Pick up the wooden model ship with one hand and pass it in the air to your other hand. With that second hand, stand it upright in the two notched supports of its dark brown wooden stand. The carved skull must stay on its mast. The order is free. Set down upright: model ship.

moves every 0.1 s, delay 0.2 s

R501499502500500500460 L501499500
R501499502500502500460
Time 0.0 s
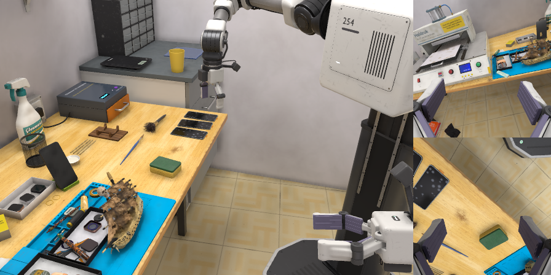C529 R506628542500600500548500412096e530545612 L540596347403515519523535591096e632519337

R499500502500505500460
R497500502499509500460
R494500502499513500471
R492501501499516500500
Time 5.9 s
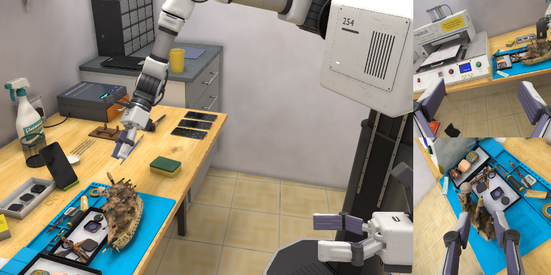C529 R441632462467566433441541569034e495527515 L540596347403515519523535591096e632519337

R501500500
R499504496
R496509491
R493514486
R492518482
R492517482
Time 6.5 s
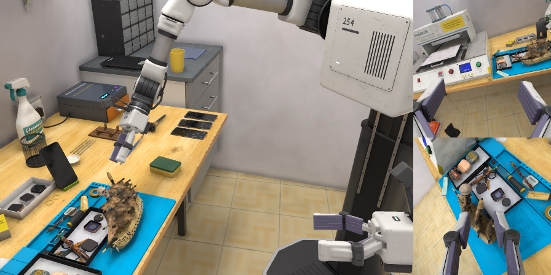C529 R439635459467566433441541569034e495531511 L540596347403515519523535591096e632519337

R494514485
R496510490
R498508493
R499504496
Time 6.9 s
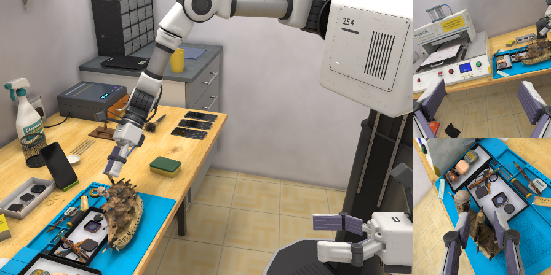C529 R436641452467566433441541569034e495539505 L540596347403515519523535591096e632519337

hold
hold
R501498502500500500466
hold
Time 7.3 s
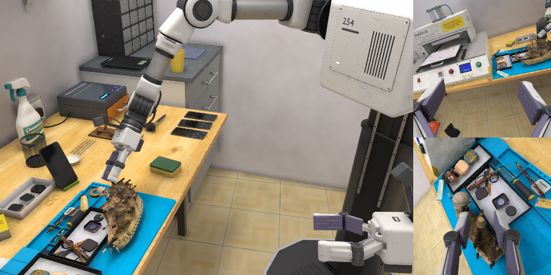C529 R435643451467566433441541569034e495541504 L540596347403515519523535591096e632519337

hold
hold
hold
hold
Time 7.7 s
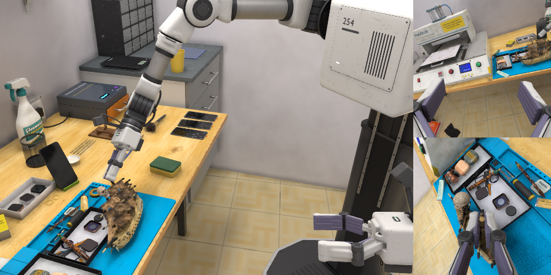C529 R435642451467566433441541569006e495541504 L540596347403515519523535591096e632519337

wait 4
R500498501
R500491501
R501482500500499502500
R505477497499497505500
R510478492498495509500
